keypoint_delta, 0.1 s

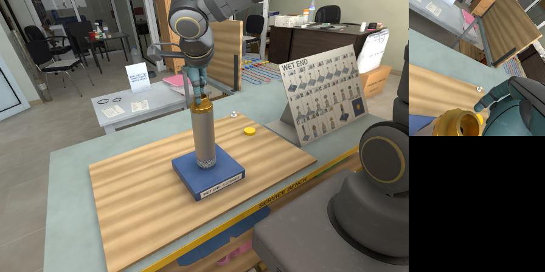R -27 214 507, -1 100 0, 11 0 99, 32, tips 12 9 104, 12 71 106, 6 36 58. Base. Camera 1273, -4 56 83, 100 7 0

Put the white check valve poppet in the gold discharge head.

R507474514496501495499501504t500499500i500499500m500501504 B500500500
